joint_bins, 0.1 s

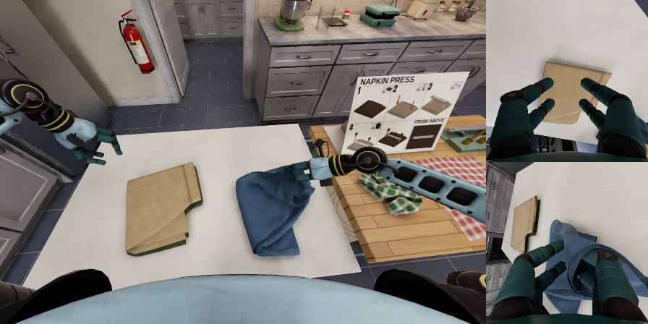R joints 43 79 -65 122 -74 39 -83, 416 -164 141, 22 69 -69, 36 -71 -60, 1, tips 19 -10 129, 19 6 128, -19 8 129, -19 -8 129. L joints 78 83 -76 96 -84 85 -43, 456 436 209, 10 -15 -98, 57 -81 18, 38, tips 19 27 131, 19 -27 131, -19 -27 131, -19 27 131. Torso joints 712. Base. Head 0 54. Camera 125 0 622, 58 0 -81, 0 -100 0

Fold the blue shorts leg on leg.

126 133 127 138 118 116 136 0 128 128 128 128 128 128 128 128 128 128 128 128 128 128 128 128 128 128 128 87 128 128 128 128 128 128 128 128 128 128 128 128 128 128 128 128 128 128
